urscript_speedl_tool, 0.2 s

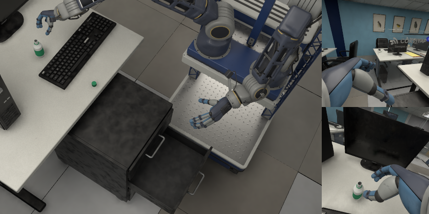R -401 1345 1077, -36 86 -36, -71 -1 70, 37, tips 13 15 105, 20 64 106, 5 64 105, -9 34 55. L 219 1174 614, -78 60 21, 35 13 93, 81, tips 13 10 103, 18 -89 104, 3 -89 105, -11 -90 102. Camera 2233, 7 88 47, 100 -8 0

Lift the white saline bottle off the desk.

speedl(in_tool([0.004, 0.003, 0.010, 0.00, 0.00, 0.00]), a=5) # right
rq_move(139) # right
set_thumb([0.000, 0.000, 0.000]) # right
set_index([0.000, 0.000, 0.000]) # right
set_middle([0.000, 0.000, 0.000]) # right
set_ring([0.000, 0.000, 0.000]) # right
speedl(in_tool([0.000, 0.000, 0.000, 0.00, 0.00, 0.00]), a=5) # left
rq_move(0) # left
set_thumb([0.000, 0.000, 0.000]) # left
set_index([0.000, 0.000, 0.000]) # left
set_middle([0.000, 0.000, 0.000]) # left
set_ring([0.000, 0.000, 0.000]) # left
